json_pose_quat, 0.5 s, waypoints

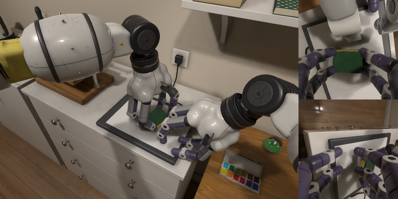R 842 -199 56, 9 57 -82, 13 81 57, 29, tips 29 -27 234, 29 27 234, -29 27 234, -29 -28 235. L 921 -103 54, 10 -14 -98, -90 40 -15, 61, tips 30 41 235, 29 -45 235, -29 -47 235, -29 45 235. Camera 438 -257 585, 70 27 -66, 37 -93 1
{"right": {"position": [0.842, -0.199, 0.056], "rotation": [0.021, 0.075, 0.951, 0.299], "gripper": 0.029, "thumb": [0.029, -0.027, 0.234], "index": [0.029, 0.027, 0.234], "middle": [-0.029, 0.027, 0.234], "ring": [-0.029, -0.028, 0.235]}, "left": {"position": [0.921, -0.103, 0.054], "rotation": [0.005, -0.541, 0.836, -0.087], "gripper": 0.061, "thumb": [0.030, 0.041, 0.235], "index": [0.029, -0.045, 0.235], "middle": [-0.029, -0.047, 0.235], "ring": [-0.029, 0.045, 0.235]}}

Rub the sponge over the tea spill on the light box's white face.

{"right": {"position": [0.842, -0.199, 0.051], "rotation": [0.023, 0.075, 0.951, 0.300], "gripper": 0.037, "thumb": [0.030, -0.035, 0.236], "index": [0.029, 0.028, 0.234], "middle": [-0.029, 0.028, 0.234], "ring": [-0.029, -0.029, 0.235]}, "left": {"position": [0.943, -0.054, 0.052], "rotation": [0.006, -0.542, 0.836, -0.089], "gripper": 0.045, "thumb": [0.030, 0.038, 0.234], "index": [0.029, -0.041, 0.234], "middle": [-0.029, -0.043, 0.234], "ring": [-0.029, 0.041, 0.234]}}
